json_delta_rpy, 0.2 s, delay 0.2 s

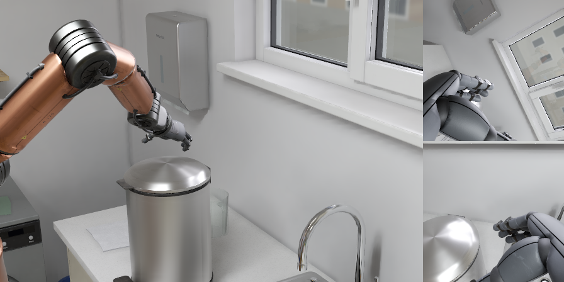R 502 -386 1441, 53 54 -66, 60 -78 -16, 81, tips 13 -10 103, 18 89 104, 3 90 105, -11 90 102. L 424 97 1713, 5 -98 17, -91 3 42, 81, tips 13 10 103, 18 -89 104, 3 -89 105, -11 -90 102. Camera -982 -956 1972, 91 27 -32, 28 -96 -2

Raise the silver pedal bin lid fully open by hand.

{"right": {"position": {"x": 2.9, "y": 14.5, "z": -21.5}, "rotation": {"roll": -7.3, "pitch": -2.4, "yaw": 1.6}}, "left": {"position": {"x": -0.1, "y": -0.1, "z": 0.0}}}
